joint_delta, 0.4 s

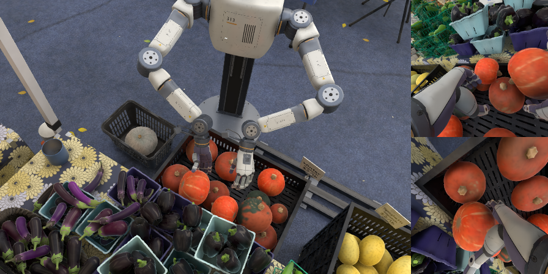R joints 80 18 -108 80 48 -49 -100, 688 -33 778, 94 13 -31, -32 8 -94, 96, tips 15 -37 106, 21 130 107, 4 131 108, -12 131 104, -30 124 84. L joints 73 34 -98 93 25 -61 109, 649 115 772, 21 -23 -95, -93 -36 -12, 57, tips 15 -11 124, 21 -83 125, 4 -83 125, -12 -83 122, -28 -86 109. Torso joints 626. Base. Camera 1269 101 2006, -53 -10 -84, -25 97 5

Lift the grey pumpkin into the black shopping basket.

R499499501496490503504500t500500499i500490507m500500500r500500500l500500500 L435501521522412453678501t500500500i500500500m500500500r500500500l500500500 B500500500
